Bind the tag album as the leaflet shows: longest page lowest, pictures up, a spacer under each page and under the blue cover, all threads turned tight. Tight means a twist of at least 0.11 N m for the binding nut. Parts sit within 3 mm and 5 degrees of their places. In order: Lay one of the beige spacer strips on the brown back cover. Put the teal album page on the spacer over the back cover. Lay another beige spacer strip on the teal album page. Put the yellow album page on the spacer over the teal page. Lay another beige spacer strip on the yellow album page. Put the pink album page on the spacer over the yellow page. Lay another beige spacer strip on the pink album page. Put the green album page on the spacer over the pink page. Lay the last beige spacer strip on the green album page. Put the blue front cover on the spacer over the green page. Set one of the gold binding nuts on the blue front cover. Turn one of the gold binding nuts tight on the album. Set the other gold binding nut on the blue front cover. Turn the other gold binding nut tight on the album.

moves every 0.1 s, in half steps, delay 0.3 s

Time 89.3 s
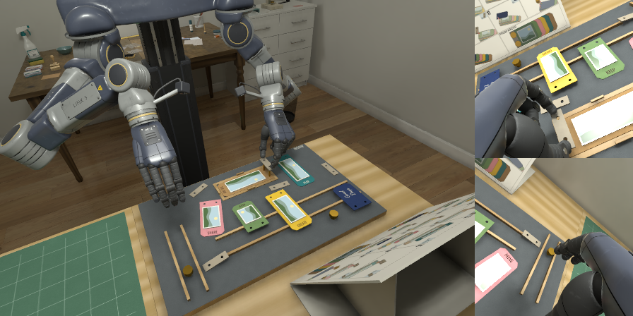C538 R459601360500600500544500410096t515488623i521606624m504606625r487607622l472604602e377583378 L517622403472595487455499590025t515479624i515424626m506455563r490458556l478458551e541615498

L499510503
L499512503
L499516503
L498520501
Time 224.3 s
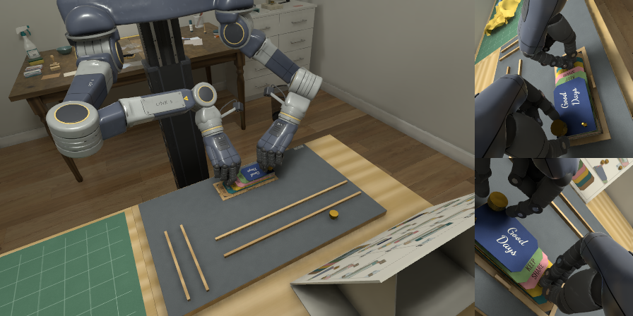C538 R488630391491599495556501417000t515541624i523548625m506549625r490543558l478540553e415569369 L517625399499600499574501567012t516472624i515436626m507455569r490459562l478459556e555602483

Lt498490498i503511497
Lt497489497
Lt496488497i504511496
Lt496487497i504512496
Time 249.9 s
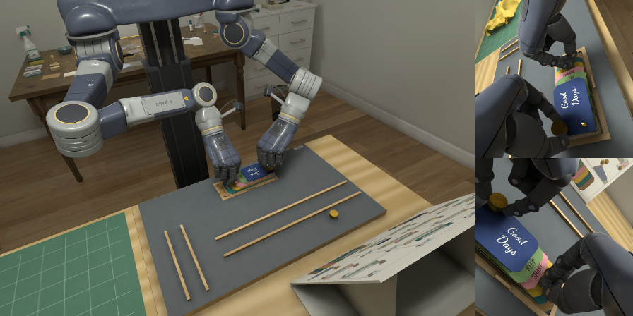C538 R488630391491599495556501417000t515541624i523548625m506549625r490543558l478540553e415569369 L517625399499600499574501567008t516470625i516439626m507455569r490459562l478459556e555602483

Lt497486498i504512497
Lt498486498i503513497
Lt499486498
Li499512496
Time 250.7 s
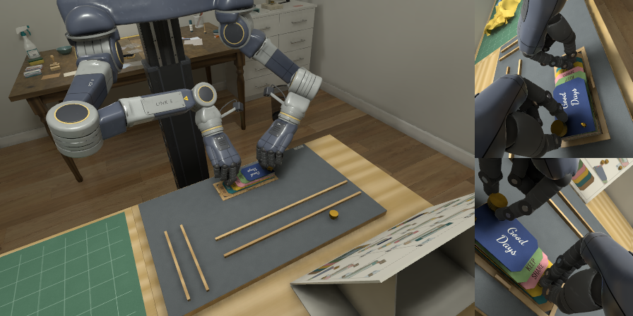C538 R488630391491599495556501417000t515541624i523548625m506549625r490543558l478540553e415569369 L517625399499600500574501567002t505466625i526443626m507455569r490459562l478459556e555602484

Lt511507500i491493500
Lt515506499i487494500
Lt512502499i490498500
Lt506497499i495504499
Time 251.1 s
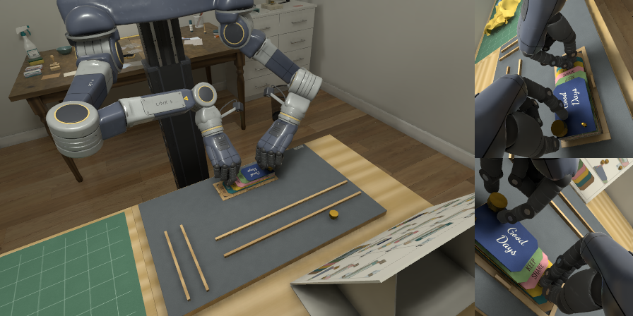C538 R488630391491599495556501417000t515541624i523548625m506549625r490543558l478540553e415569369 L517625399499600499574501567008t503469625i527439626m507455569r490459562l478459556e555602483

Lt502491498i500510498
Lt501488498i502513498
Lt498489498i502511498
Lt497490498
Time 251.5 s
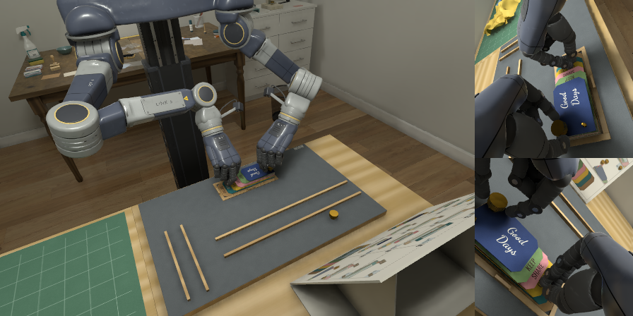C538 R488630391491599495556501417000t515541624i523548625m506549625r490543558l478540553e415569369 L517625399499600499574501567011t516471624i515437625m507455569r490459562l478459556e555602483

Lt496489498i502511497
Li503511496
Lt496488497i504512496
Lt496487497i504512496
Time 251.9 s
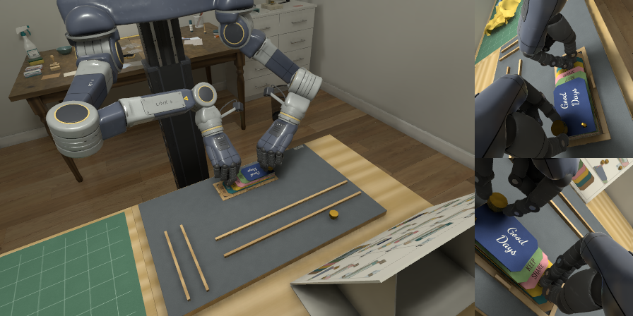C538 R488630391491599495556501417000t515541624i523548625m506549625r490543558l478540553e415569369 L517625399499600499574501567008t515470624i516439626m507455569r490459562l478459556e555602483

Lt497486498i503512497
Lt499486498i502513497
Lt500486498
Lt496497499i503502499
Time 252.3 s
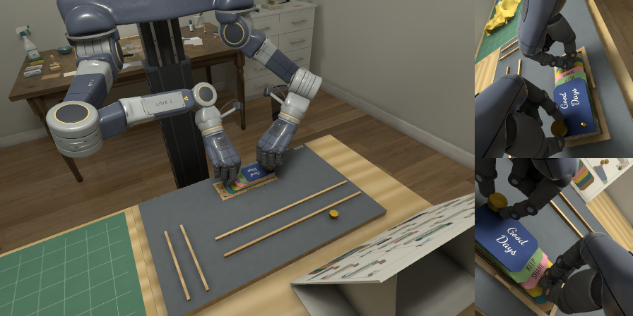C538 R488630391491599495556501417000t515541624i523548625m506549625r490543558l478540553e415569369 L517625399499600500574501567006t509469624i522440626m507455569r490459562l478459556e555602483

Lt494500499i504499499
Lt496502500i504498500
Lt501505500i500496500
Lt508507500i493493500
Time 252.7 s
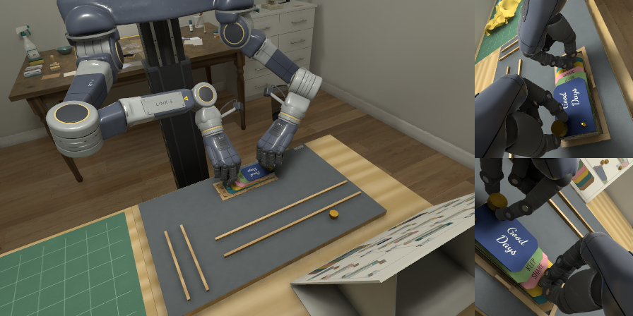C538 R488630391491599495556501417000t515541624i523548625m506549625r490543558l478540553e415569369 L517625399499600499574501567002t503466625i527443626m507455569r490459562l478459556e555602483

Lt513507500i487493500
Lt513505500i488496500
Lt508499500i493502500
Lt504492499i499508499
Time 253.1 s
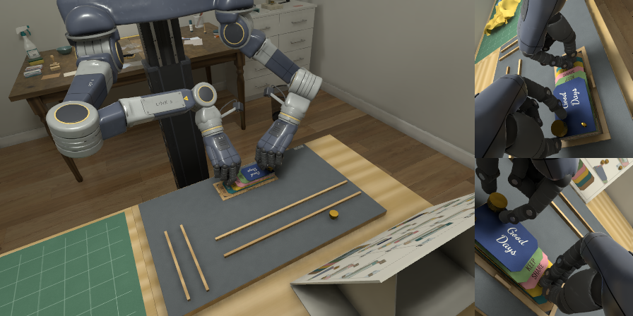C538 R488630391491599495556501417000t515541624i523548625m506549625r490543558l478540553e415569369 L517625399499600499574501567010t506471624i525437626m507455569r490459562l478459556e555602483

Lt501487498i501513498
Lt498489497i502512497
hold
Lt497489498
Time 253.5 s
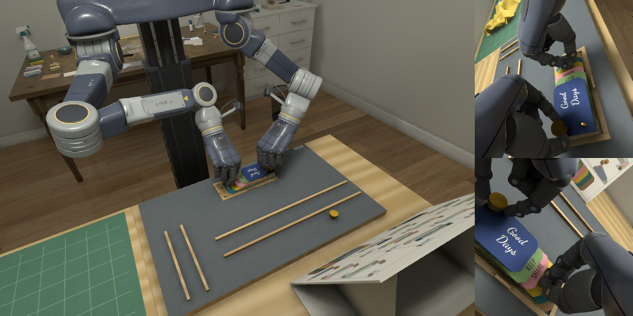C538 R488630391491599495556501417000t515541624i523548625m506549625r490543558l478540553e415569369 L517625399499600499574501567009t516471624i516438626m507455569r490459562l478459556e555602483

Lt497489498i503511497
Lt496488497i504511496
Lt496487497i505512497
Lt496486497
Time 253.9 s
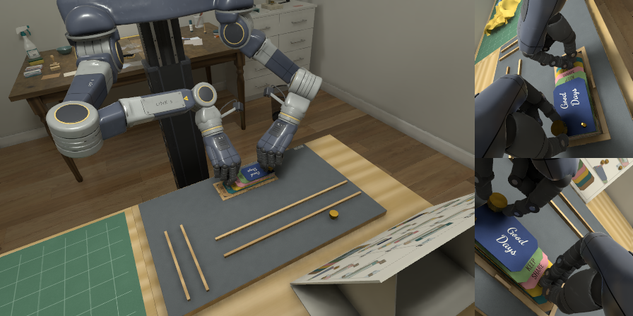C538 R488630391491599495556501417000t515541624i523548625m506549625r490543558l478540553e415569369 L517625399499600499574501567008t515470624i516439626m507455569r490459562l478459556e555602483

Lt497486498i502513497
Lt499486498i500513496
Lt496496499i503503499
Lt495499499i504500499
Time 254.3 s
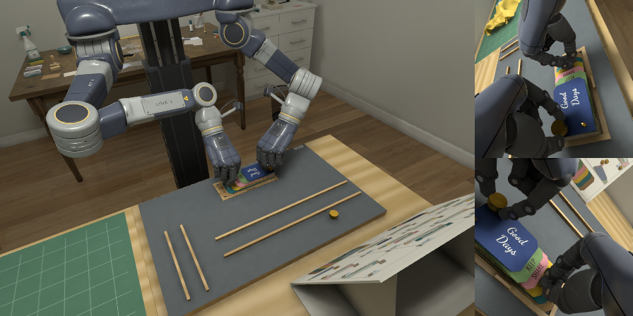C538 R488630391491599495556501417000t515541624i523548625m506549625r490543558l478540553e415569369 L517625399499600499574501567005t509468625i523441626m507455569r490459562l478459556e555602483

Lt494501500i504499500
Lt498503500i501497500
Lt505506500i496494500
Lt512507500i489493500
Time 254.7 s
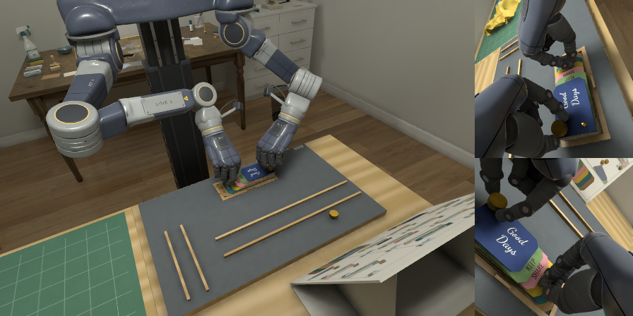C538 R488630391491599495556501417000t515541624i523548625m506549625r490543558l478540553e415569369 L517625399499600499574501567002t502466624i528442626m507455569r490459562l478459556e555602483

Lt514506500i487495500
Lt511501500i491499500
Lt505495499i496505499
Lt502489498i501511498
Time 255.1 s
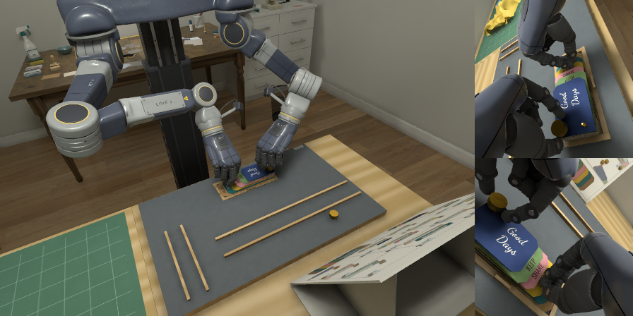C538 R488630391491599495556501417000t515541624i523548625m506549625r490543558l478540553e415569369 L517625399499600499574501567012t509472625i522436626m507455569r490459562l478459556e555602483

Lt501488497i502513497
Lt498489498
Lt497490497
Lt496489497i502511497
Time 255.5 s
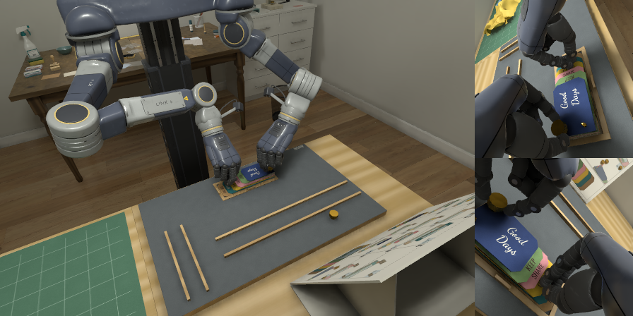C538 R488630391491599495556501417000t515541624i523548625m506549625r490543558l478540553e415569369 L517625399499600499574501567008t517470624i516439626m507455569r490459562l478459556e555602483

Lt496488497i504511497
Lt496488498i505512497
Lt496487498
Lt497486498i503513497
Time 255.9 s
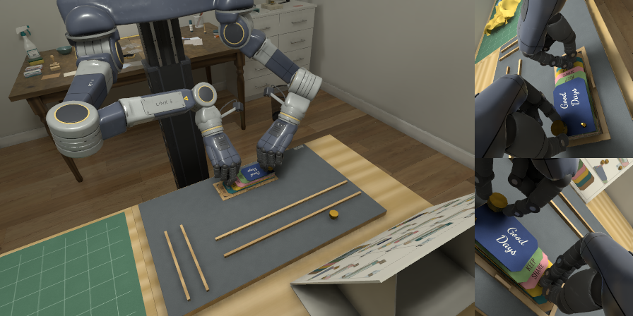C538 R488630391491599495556501417000t515541624i523548625m506549625r490543558l478540553e415569369 L517625399499600499574501567008t515470624i516439626m507455569r490459562l478459556e555602483

Lt498486497
Lt499486497i500513496
Lt494497499i503502499
Lt493500499i504499499
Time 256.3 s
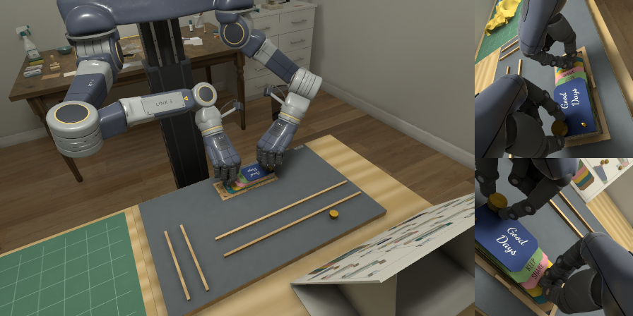C538 R488630391491599495556501417000t515541624i523548625m506549625r490543558l478540553e415569369 L517625399499600499574501567005t508468625i524441627m507455569r490459562l478459556e555602484

Lt495501500i503498500
Lt501505500i498495500
Lt509507500i492493500
Lt514507500i487494500
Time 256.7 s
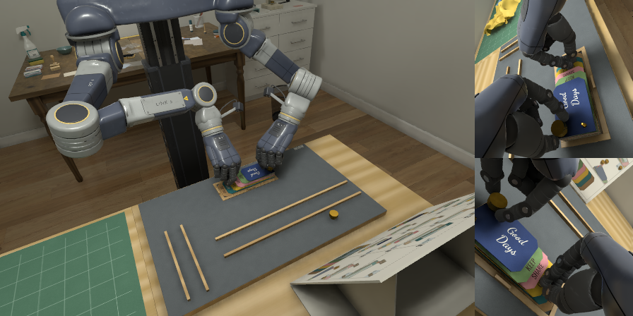C538 R488630391491599495556501417000t515541624i523548625m506549625r490543558l478540553e415569369 L517625399499600499574501567002t502466624i528443626m507455569r490459562l478459556e555602483

Lt513503500i489497500
Lt508498499i495503499
Lt503491498i499509498
Lt501488498i501512498
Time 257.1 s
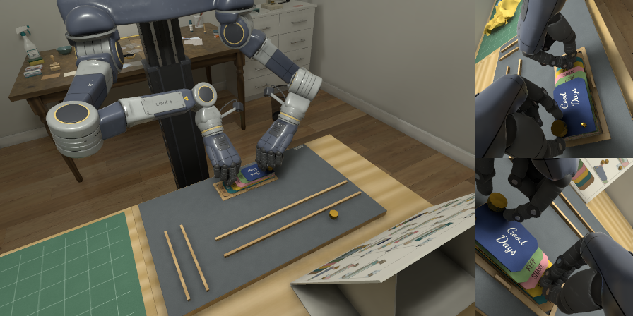C538 R488630391491599495556501417000t515541624i523548625m506549625r490543558l478540553e415569369 L517625399499600499574501567012t509472625i521436626m507455569r490459562l478459556e555602483

Lt498489498i502511498
hold
Lt497489497i503511497
Lt496489497
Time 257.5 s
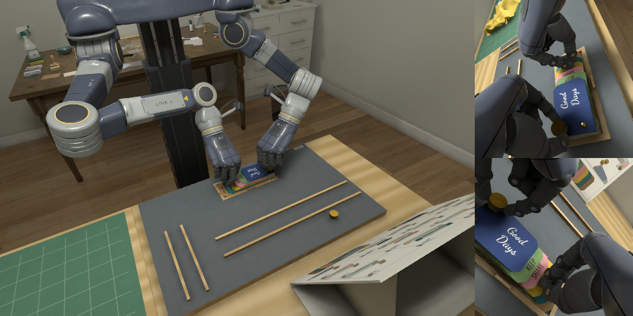C538 R488630391491599495556501417000t515541624i523548625m506549625r490543558l478540553e415569369 L517625399499600499574501567008t517470624i515439626m507455569r490459562l478459556e555602483

Lt496488497i504512496
Lt495487498
Lt496486498i504513497
Lt497486498
Lt499486498i501513497
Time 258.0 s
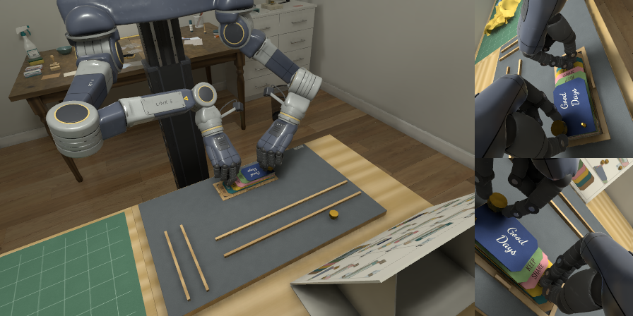C538 R488630391491599495556501417000t515541624i523548625m506549625r490543558l478540553e415569369 L517625399499600499574501567008t514470624i519439626m507455569r490459562l478459556e555602483

Lt495496499i502503499
Lt494499499i504499500
Lt494500499i504498500
Lt499503500i501496500
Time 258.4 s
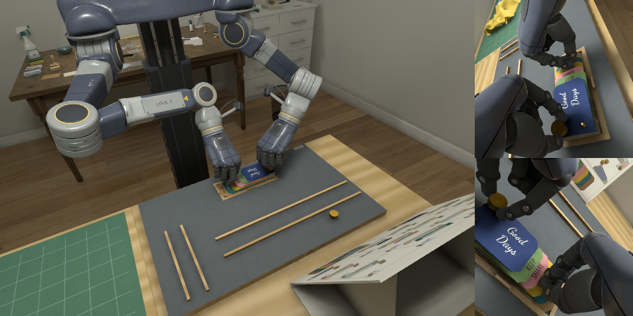C538 R488630391491599495556501417000t515541624i523548625m506549625r490543558l478540553e415569369 L517625399499600500574501567003t507467625i526443626m507455569r490459562l478459556e555602484

Lt506507500i494493500
Lt512507500i488493500
Lt514505500i487495500
Lt509500499i492500499
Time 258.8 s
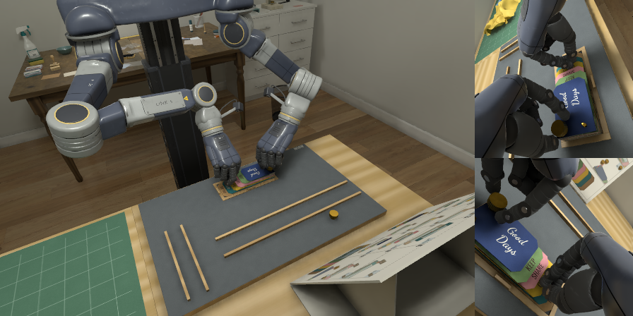C538 R488630391491599495556501417000t515541624i523548625m506549625r490543558l478540553e415569369 L517625399499600499574501567004t501467625i530441626m507455569r490459562l478459556e555602483

Lt504494499i497507499
Lt501489498i501512498
Lt501488498i502512498
Lt498490498i502511497
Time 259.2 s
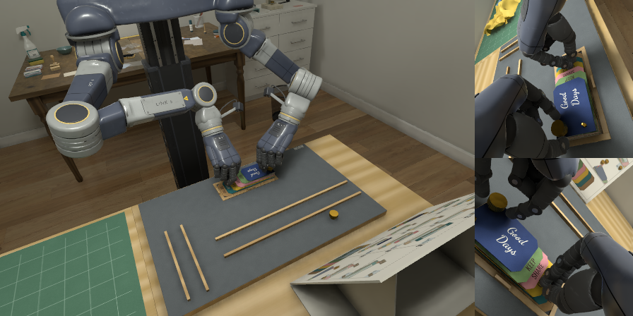C538 R488630391491599495556501417000t515541624i523548625m506549625r490543558l478540553e415569369 L517625399499600499574501567013t516473625i516435626m507455569r490459562l478459556e555602483

Lt497489498
Lt497489497i503511496
Lt496488497i504511496
Lt495487497i504512497
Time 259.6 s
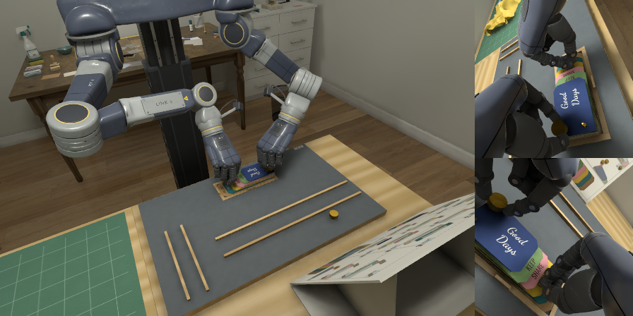C538 R488630391491599495556501417000t515541624i523548625m506549625r490543558l478540553e415569369 L517625399499600499574501567008t516470625i516439626m507455569r490459562l478459556e555602483

Li503512497
Lt497486498i503513497
Lt498486498
Lt499486497i500513496
